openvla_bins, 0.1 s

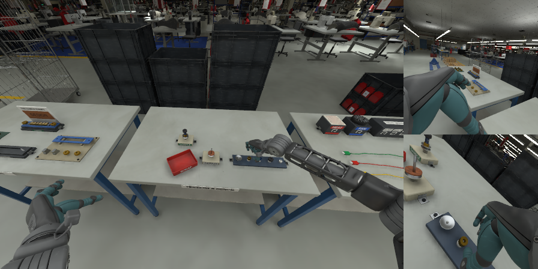R 276 116 773, 0 71 70, -27 -68 68, 32, tips 15 15 108, 16 80 109, 6 44 74, -10 41 66. L -357 165 398, -5 -4 100, 93 37 6, 96, tips 15 12 123, 21 -106 124, 4 -106 125, -13 -107 122. Base. Head -19 45. Camera 689, 0 -71 -71

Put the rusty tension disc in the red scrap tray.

128 128 128 128 128 128 100 129 125 133 128 132 134 128 128 128 128 128 128 128 128 128 128 128 128 255 128 128 128 128 128 128 128 128 128 128 128 128 128 128 128 128 128
